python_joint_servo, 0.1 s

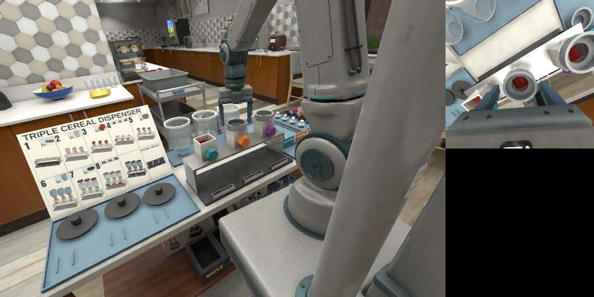R joints -8 10 -10 122 3 48 17, 448 -5 217, 0 1 -100, -35 -94 -1, 87. Torso joints 526. Base. Camera -144 337 502, 78 -37 -50, -46 -88 -7
arm.servo_j([-0.147, 0.166, -0.180, 2.134, 0.052, 0.840, 0.293])
arm.gripper.move(0.087)
torso.move(0.526)
base.move(0.000, 0.000, 0.000)

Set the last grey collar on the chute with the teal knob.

arm.servo_j([-0.128, 0.148, -0.193, 2.067, 0.046, 0.927, 0.272])
